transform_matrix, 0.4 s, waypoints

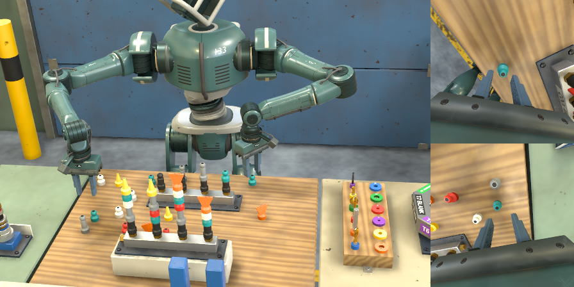R 522 -340 106, -1 -1 -100, -10 -100 1, 36. L 338 161 53, 0 -1 -100, 67 -74 1, 36. Base. Camera 2057 207 1179, -86 -8 -51, -6 100 -6
right matrix: 0.995 -0.096 -0.007 0.522 -0.096 -0.995 -0.009 -0.340 -0.006 0.009 -1.000 0.106; gripper: 0.036
left matrix: 0.739 0.674 0.003 0.338 0.674 -0.739 -0.007 0.161 -0.002 0.007 -1.000 0.053; gripper: 0.036
base: 0.000 0.000 0.000

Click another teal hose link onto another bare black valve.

right matrix: 0.995 -0.096 -0.006 0.522 -0.096 -0.995 -0.009 -0.340 -0.005 0.009 -1.000 0.107
left matrix: 0.739 0.674 0.004 0.341 0.674 -0.739 -0.007 0.162 -0.002 0.008 -1.000 0.029
